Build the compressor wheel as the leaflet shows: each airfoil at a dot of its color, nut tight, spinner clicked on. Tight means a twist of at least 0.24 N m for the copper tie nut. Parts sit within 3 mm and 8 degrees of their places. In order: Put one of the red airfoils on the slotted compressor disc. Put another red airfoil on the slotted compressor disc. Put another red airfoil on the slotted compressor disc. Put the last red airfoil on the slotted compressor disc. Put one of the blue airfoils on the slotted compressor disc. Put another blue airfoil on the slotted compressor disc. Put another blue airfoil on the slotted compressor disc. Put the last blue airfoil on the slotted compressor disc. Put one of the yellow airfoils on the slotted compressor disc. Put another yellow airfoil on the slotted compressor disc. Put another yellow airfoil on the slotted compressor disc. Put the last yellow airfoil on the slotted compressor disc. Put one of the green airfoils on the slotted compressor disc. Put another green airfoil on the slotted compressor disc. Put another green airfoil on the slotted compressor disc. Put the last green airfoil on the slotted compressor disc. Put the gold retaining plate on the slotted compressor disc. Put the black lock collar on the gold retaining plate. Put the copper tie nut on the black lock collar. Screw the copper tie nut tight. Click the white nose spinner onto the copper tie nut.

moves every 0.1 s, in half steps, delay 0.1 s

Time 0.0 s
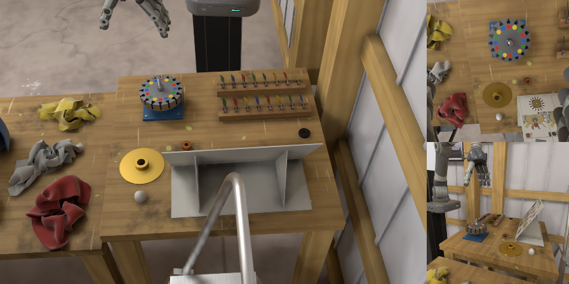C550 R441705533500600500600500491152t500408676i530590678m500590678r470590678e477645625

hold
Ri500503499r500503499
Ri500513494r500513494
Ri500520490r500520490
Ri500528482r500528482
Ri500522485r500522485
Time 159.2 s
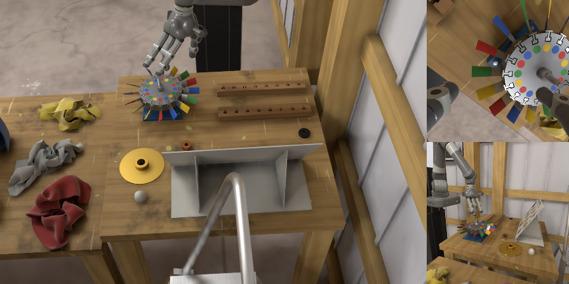C550 R468758560486598486433481428099t500437676i530625657m500560678r470625657e487623641

R500460500e498460498
R498460500e500460498
R500462500e498460496
R500470500e495462490
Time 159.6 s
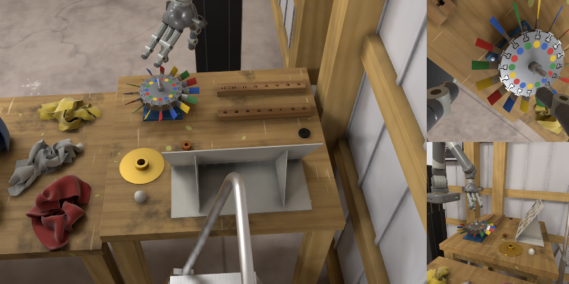C550 R468749560486598486433481428099t500437676i530625657m500560678r470625657e487614641

R500486500e495478492
Re498494496
hold
hold
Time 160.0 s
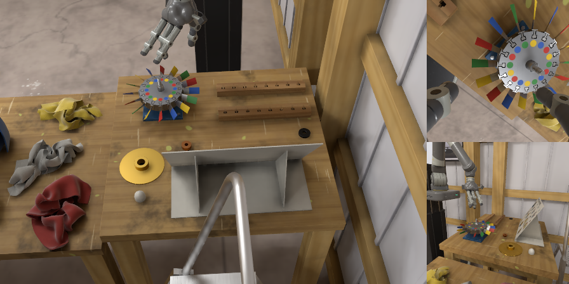C550 R468748560486598486433481428099t500437676i530625657m500560678r470625657e486611639

R486498479502500498500t500506500m500495500
R472500453502500496500t500512500m500488500
R457506432504500494500
R452516424506500495500t500508500m500488500
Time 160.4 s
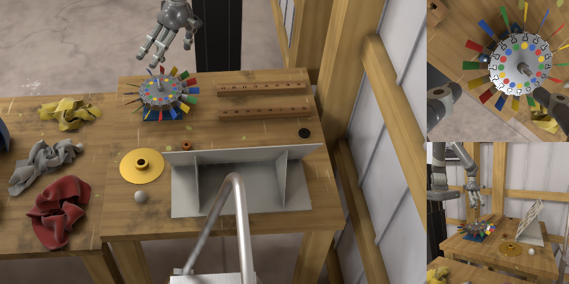C550 R463748551489599488432484428082t500446676i530625657m500551678r470625657e480614632

R459544434506500495500t500505500m500489500
R470572453504500496500t500506500m500495500
R482572470502500496500t500504500m500495500
R490556481t500507499i500498502m500490498r500499501
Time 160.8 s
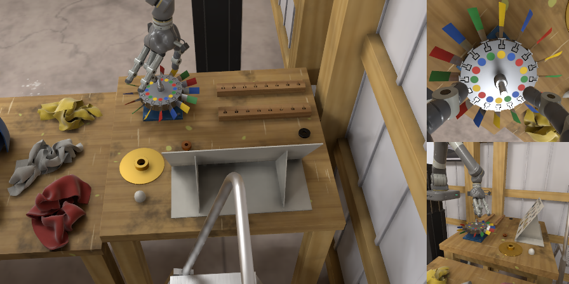C550 R456761539493600493432491428068t500451676i530625657m500543678r470625657e470625616

R495530492t500503500i500499500m500498500r500499500
R500508500500498500500t500501500i500499500m500499500
Rt500503500i500501499m500503501r500501499
Rr500505496
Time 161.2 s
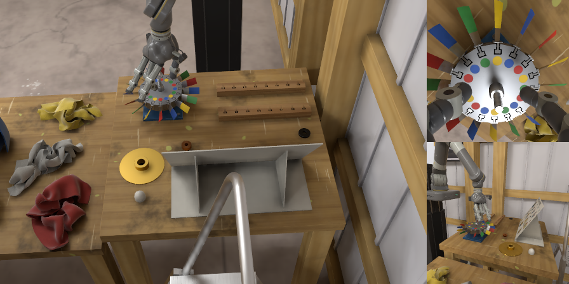C550 R455765538494600494432491427061t500454676i530624657m500539678r470620661e468627613

Rr500505496 B501500500
Rm500501500 B508500500
B521500500
B536500501
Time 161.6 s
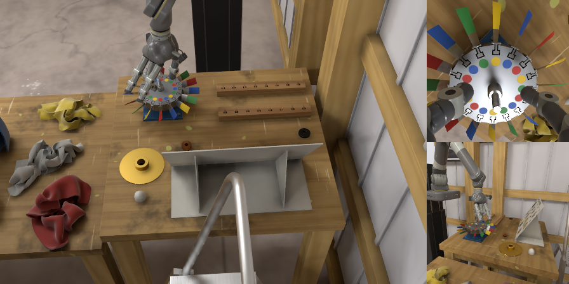C550 R455764535493600493432490427060t500457676i530625657m500540678r470624658e468627609

B547500501
B554500501
B556500501
B554500501
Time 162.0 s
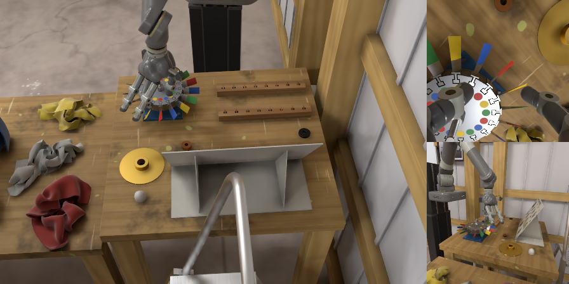C550 R453765512494600493432491427060t500457676i530625657m500540678r470623658e466627586

B547500500
B537500500
B522500500
R500498504
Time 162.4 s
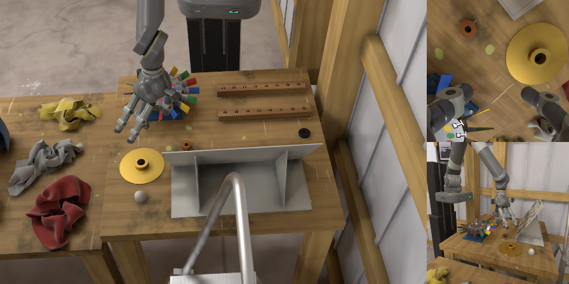C550 R452765495494600494432491427060t500457676i530625657m500540678r470623658e465627570

hold
hold
hold
R489514483502500498500
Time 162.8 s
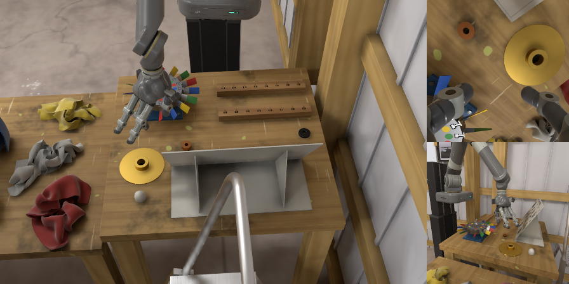C550 R451765495494600494433491427060t500457676i530625657m500540678r470623658e465627570

R477528468502500496500
R462546447504500494500
R454558430506500495500
R454562430506500495500
